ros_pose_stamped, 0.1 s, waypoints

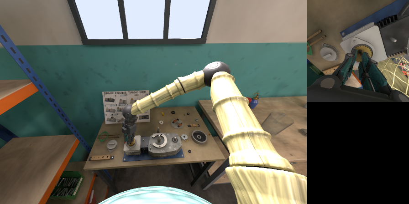R 553 133 931, -15 15 -98, -68 -73 -1, 16. Camera 136 -7 1575, 79 -6 -61, -7 -100 0
pose: {position: {x: 0.5527, y: 0.1328, z: 0.9314}, orientation: {x: -0.925, y: 0.365, z: 0.096, w: 0.041}}
gripper: {position: 0.0162}

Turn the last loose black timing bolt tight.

pose: {position: {x: 0.5481, y: 0.1240, z: 0.9307}, orientation: {x: -0.991, y: 0.080, z: 0.104, w: 0.011}}
